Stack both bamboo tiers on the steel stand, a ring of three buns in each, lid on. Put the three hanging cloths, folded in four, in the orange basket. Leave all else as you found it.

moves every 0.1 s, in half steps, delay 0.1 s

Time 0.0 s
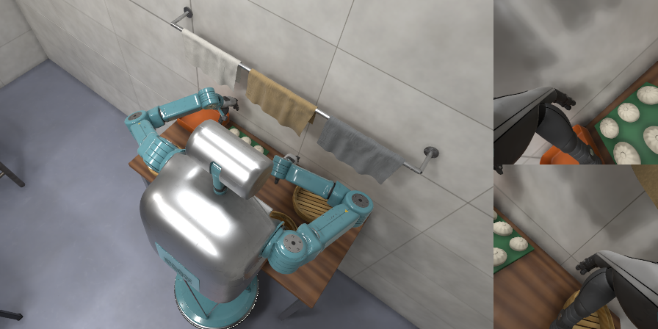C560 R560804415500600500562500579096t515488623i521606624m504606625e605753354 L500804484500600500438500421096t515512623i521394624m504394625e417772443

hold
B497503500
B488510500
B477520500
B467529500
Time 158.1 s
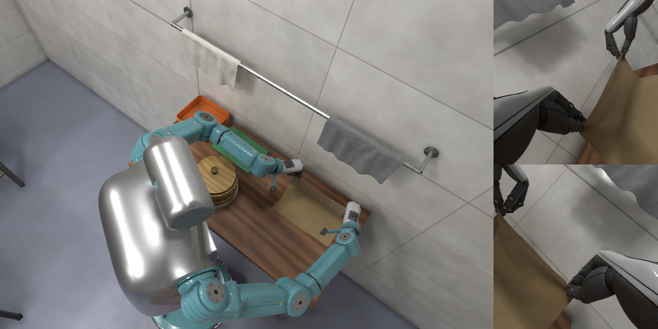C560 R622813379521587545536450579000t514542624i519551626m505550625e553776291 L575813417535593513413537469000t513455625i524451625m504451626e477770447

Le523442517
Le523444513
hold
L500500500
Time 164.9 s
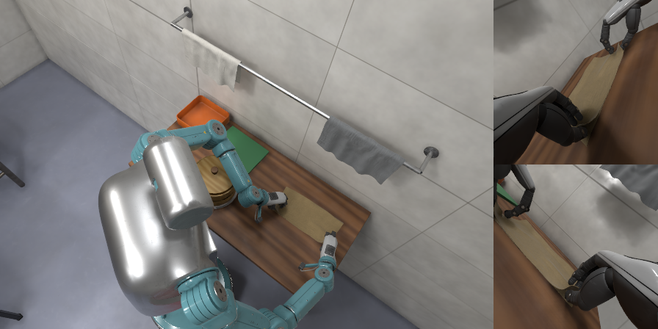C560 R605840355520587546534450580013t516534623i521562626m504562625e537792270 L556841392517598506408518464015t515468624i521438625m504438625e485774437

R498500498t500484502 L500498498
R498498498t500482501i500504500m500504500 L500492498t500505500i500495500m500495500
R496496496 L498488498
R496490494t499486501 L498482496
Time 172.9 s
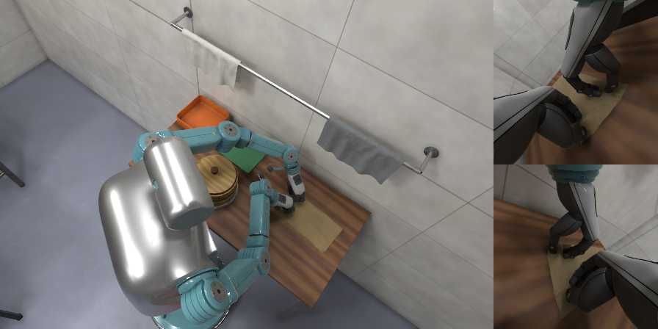C560 R560842390500600500600500491006t517541620i521559623m504566623e526789320 L574842406500600500445500583009t516461621i521438623m505434624e499764428

L500506502t500498500i500503500
R500500500i501510503m500503503 L500500500t499503502i500499501
Rt499491502i501508502m500503502 Lt499502502i500500501
Rt499493501i501507501 Li500501500m500502500
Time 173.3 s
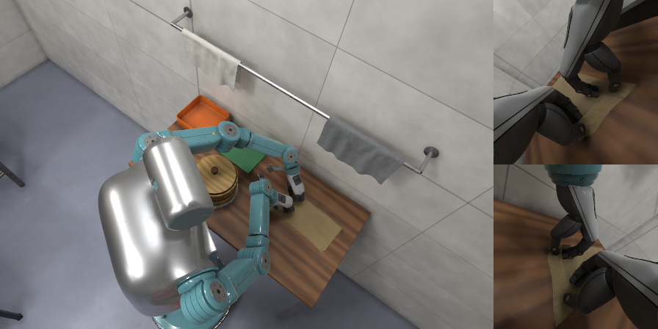C560 R560841391500600500600500491025t515527624i521567626m504568626e526789320 L574842406500600500445500583009t516462622i521439624m505436624e499764429

Rt499494501 Lt500498500
Li500502500m500503501
Ri500503500
Lt500501501i500500501
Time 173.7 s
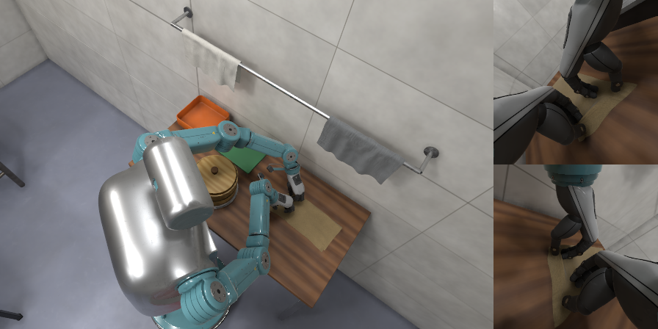C560 R560841391500600500600500491029t515525624i522570626m504568626e526789320 L574842406500600500445500583006t516461622i521441624m505438625e499764429

Lt499502501i500499501
Ri499500500m501503500 Lt499503501
hold
Ri500499500
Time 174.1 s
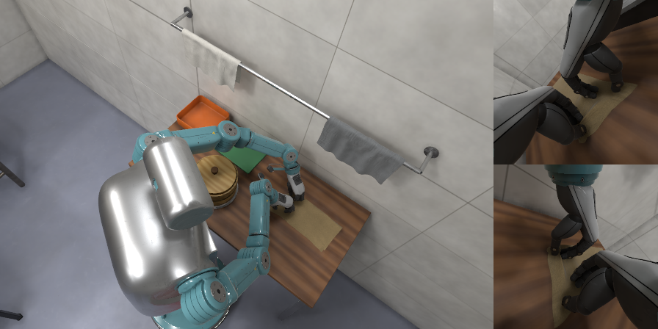C560 R560841391500600500600500491030t515525624i521571626m505569625e526789320 L574842406500600500445500583009t516463623i521441625m505439625e499764429

Ri500499500 Lt499502500i500498500
Ri500498500m499501500 Lt499502501
Lt500498500i500501500m499502500
Ri500498500m499500500 Lt501492498i500505499m500503499
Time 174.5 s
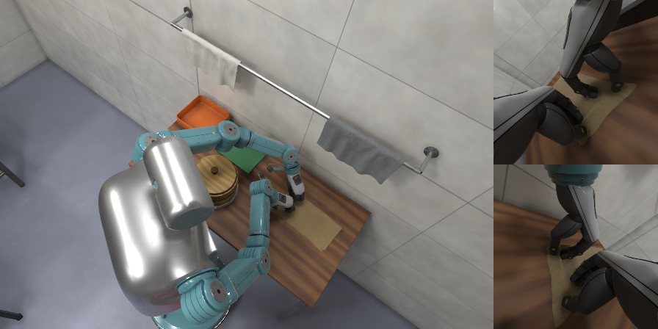C560 R560841391500600500600500491030t515524624i521569626m504570625e526789320 L574842406500600500445500583009t515464624i521440625m504439625e499764429

Lt501485495i499509497m500505498
Rt500498501m500499500 Lt501488496
Ri500498500m500498500 Lt501489496i500507498m500505499
Li500507498m500505499
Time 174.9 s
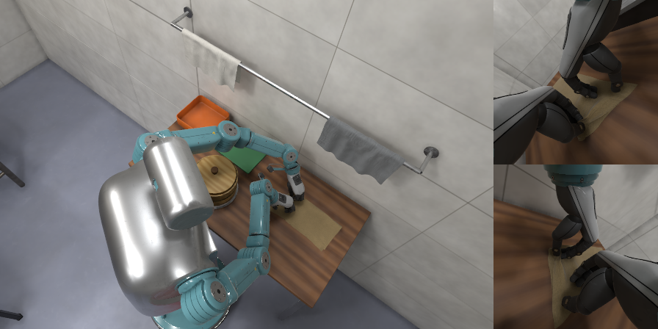C560 R560841391500600500600500491029t515525625i521568626m504569625e526789320 L574842406500600500445500583000t516458622i521444623m504441624e499764429

Lt501489496
Ri500501500 Lt501488495i499508497m500505498
Rt500498500i500501500
Lm500505498
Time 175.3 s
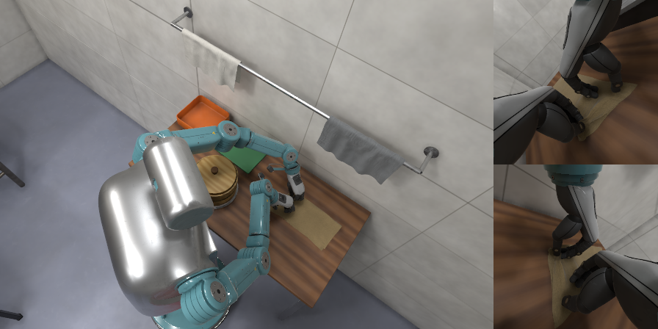C560 R560841391500600500600500491028t515525625i521568626m504568625e526789320 L574842406500600500445500583000t516458622i521444624m504443624e499764429

hold
Lt501488495i500509497
hold
hold
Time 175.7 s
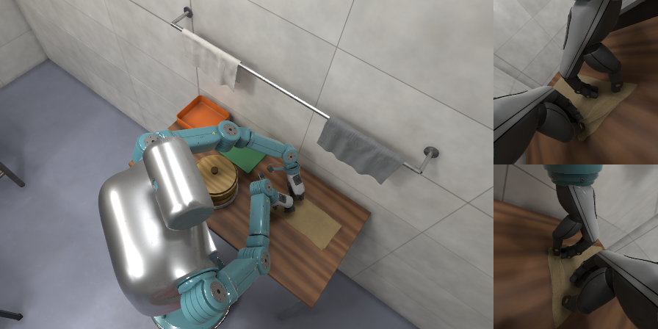C560 R560841391500600500600500491028t515525624i521568626m504568625e526789320 L574842406500600500445500583000t516458622i521444624m504443624e499764429

R506506498t500499500 Lt501487495
R510508495e510496495
R513508491e516494493
R515508489t500501500e517494491 Lm500505499
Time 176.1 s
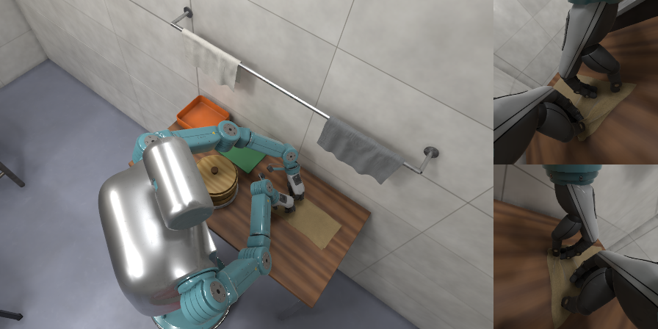C560 R561841390500600500600500491030t515523625i521568626m504568625e528788319 L574842406500600500445500583000t517458622i521444624m504443624e499764429

R517508489t499502500e515496491 L502504500
R517508489t499503500e515494491
R515508489t499504500e515494491 Li499510496
R513508491e514494493 Lt501486494
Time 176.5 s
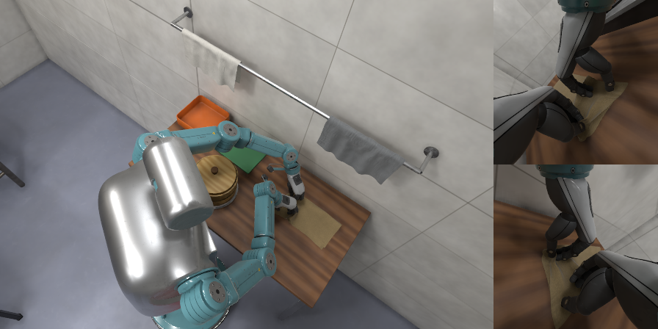C560 R564841389500600500600500491029t515523625i521568625m504568625e531786318 L574841406500600500445500583000t516458623i521444624m504445624e499764428

R511508491t499504500e512494495
R510508493e510494495 L500504502
Rt500504500
R506508496t500503499
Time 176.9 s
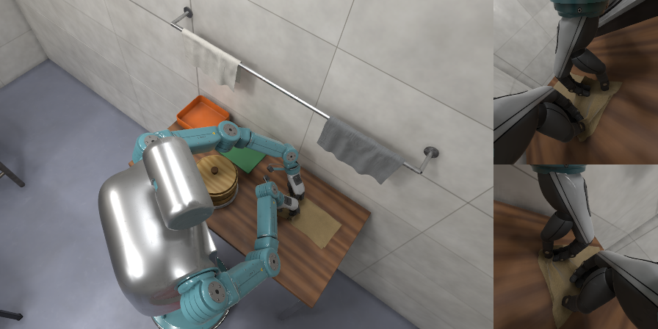C560 R565841388499600500600501491027t515525625i521568625m504568625e533785317 L574841406500600500445500583000t516458623i521444624m504445624e499764428

Rt500503499
Rt500503499
hold
hold
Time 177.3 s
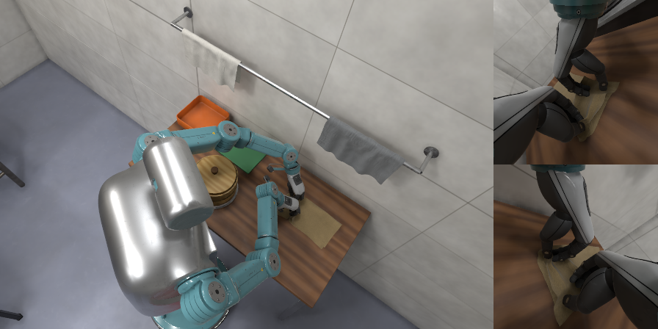C560 R566841388500600500600500491025t515527624i521567625m504568625e533785317 L574841406500600500445500583000t516458623i521444624m504445624e499764428

Rt501501500
Rt501503500i500498500m500499500
R504508498t501509498i500494498m500497499
R506508498t502516495i500489497m500494498
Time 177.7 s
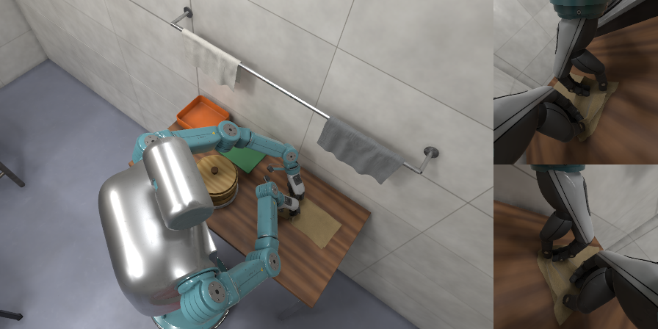C560 R566841388500600500600500491022t515529624i521565625m504567625e533785317 L574841406500600500445500583000t516458623i521444624m504445624e499764428

R506508498t502518494i499488496m500494498
R506506498t501513496i499492498
R504504498m500497500
R504506498i500496499m500497500
